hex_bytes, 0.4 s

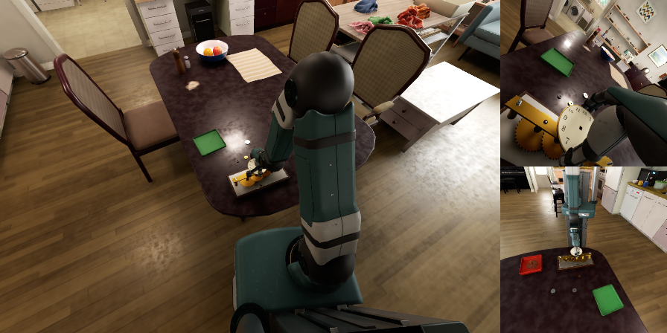R 32 731 475, 0 100 4, -29 -3 96, 82, tips 15 -1 125, 24 96 126, 7 97 126. Base. Camera 863, 0 84 54, 100 0 0

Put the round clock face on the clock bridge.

7FF7F18528008008004DE800800800800800800800800800800800800
